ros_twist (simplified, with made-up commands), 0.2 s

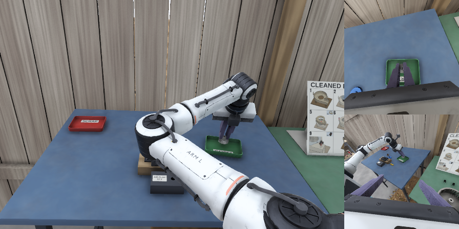R 334 -53 247, 31 78 -54, 77 -54 -33, 128. L 560 394 49, 42 13 -90, 30 -95 0, 12. Camera -232 334 520, 84 28 -46, 34 -94 6

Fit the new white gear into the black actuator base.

right_twist: {linear: {x: 0.000, y: 0.000, z: 0.000}, angular: {x: 0.00, y: 0.00, z: 0.00}}
right_gripper: {position: 0.128}
left_twist: {linear: {x: -0.055, y: 0.042, z: 0.173}, angular: {x: 0.00, y: 0.00, z: 0.05}}
left_gripper: {position: 0.000}
